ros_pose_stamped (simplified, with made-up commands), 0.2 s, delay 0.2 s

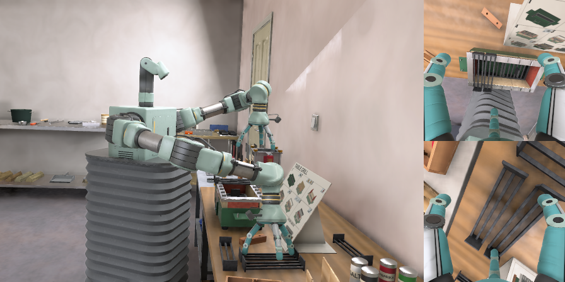R 645 -279 41, 13 -28 -95, -40 86 -31, 142, tips 0 -88 144, 76 44 143, -75 44 144. L 466 219 310, 0 0 -100, 88 -48 0, 142, tips 0 87 143, 76 -44 143, -76 -44 144. Base. Camera 829 -1363 517, -34 93 -12, 94 35 4
right_pose: {position: {x: 0.6451, y: -0.2790, z: 0.0413}, orientation: {x: -0.214, y: 0.964, z: -0.154, w: 0.033}}
right_gripper: {position: 0.1421}
right_thumb: {thumb_x: 0.0000, thumb_y: -0.0876, thumb_z: 0.1436}
right_index: {index_x: 0.0756, index_y: 0.0437, index_z: 0.1433}
right_middle: {middle_x: -0.0753, middle_y: 0.0438, middle_z: 0.1437}
left_pose: {position: {x: 0.4660, y: 0.2192, z: 0.3097}, orientation: {x: -0.859, y: -0.511, z: 0.000, w: 0.001}}
left_gripper: {position: 0.1421}
left_thumb: {thumb_x: 0.0000, thumb_y: 0.0872, thumb_z: 0.1431}
left_index: {index_x: 0.0757, index_y: -0.0440, index_z: 0.1433}
left_middle: {middle_x: -0.0757, middle_y: -0.0439, middle_z: 0.1439}
base: {forward: 0.0000, left: 0.0000, turn_left: 0.000}

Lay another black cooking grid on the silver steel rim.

right_pose: {position: {x: 0.6459, y: -0.2794, z: 0.0389}, orientation: {x: -0.214, y: 0.964, z: -0.154, w: 0.034}}
right_thumb: {thumb_x: 0.0000, thumb_y: -0.1001, thumb_z: 0.1342}
right_index: {index_x: 0.0870, index_y: 0.0501, index_z: 0.1340}
right_middle: {middle_x: -0.0868, middle_y: 0.0501, middle_z: 0.1344}
left_pose: {position: {x: 0.4660, y: 0.2194, z: 0.3097}, orientation: {x: -0.859, y: -0.511, z: 0.001, w: 0.001}}
left_thumb: {thumb_x: 0.0000, thumb_y: 0.0871, thumb_z: 0.1432}
left_index: {index_x: 0.0758, index_y: -0.0441, index_z: 0.1439}
left_middle: {middle_x: -0.0760, middle_y: -0.0442, middle_z: 0.1438}
